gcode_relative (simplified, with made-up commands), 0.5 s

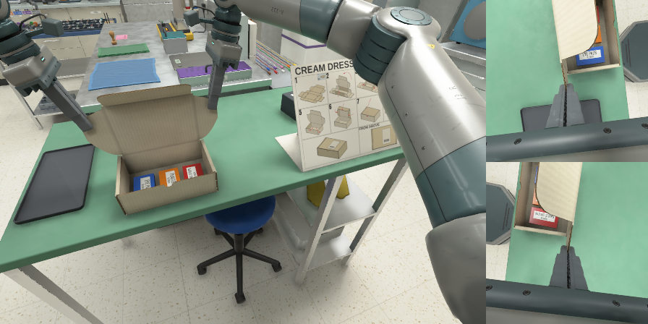R 731 -130 183, 0 26 -97, 100 4 1, 2. L 720 182 184, 3 -26 -97, -100 -4 -2, 2. Base. Camera 137 -26 488, 72 -23 -65, -31 -95 0

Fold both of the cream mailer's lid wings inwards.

T1 G91 G1 X-21.6 Y6.2 Z-0.2 A0.1 B0.0 C-27.9 S0.0
T2 G91 G1 X-21.1 Y-6.8 Z-0.3 A-0.5 B0.0 C27.2 S0.3
